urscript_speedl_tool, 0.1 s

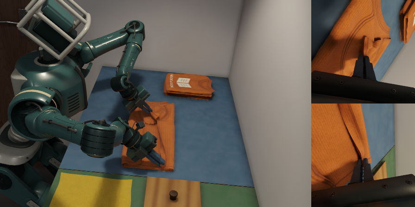R 85 887 1062, 76 65 -5, 65 -76 -4, 4. L 34 872 1392, 60 75 28, 68 -66 32, 4. Base. Camera 1708, 4 51 86, 100 -8 0

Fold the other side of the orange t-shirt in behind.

speedl(in_tool([0.000, -0.004, 0.004, -0.05, 0.00, 0.01]), a=5) # right
rq_move(249) # right
speedl(in_tool([0.002, -0.007, 0.004, 0.00, 0.00, 0.00]), a=5) # left
rq_move(249) # left
set_base([0.000, 0.000, 0.00])
